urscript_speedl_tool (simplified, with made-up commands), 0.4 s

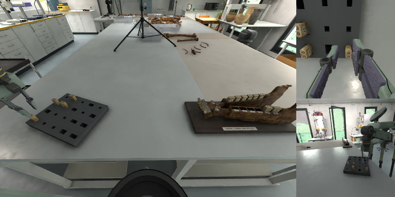R -496 341 303, 1 100 -1, -34 0 -94, 26. Base. Head -1 43. Camera 451, 0 68 73, 100 0 0

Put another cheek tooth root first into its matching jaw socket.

speedl(in_tool([-0.065, 0.024, 0.045, 0.00, 0.00, 0.00]), a=5)
rq_move(199)
set_base([0.000, 0.000, 0.000])
set_head([0.00, 0.00])
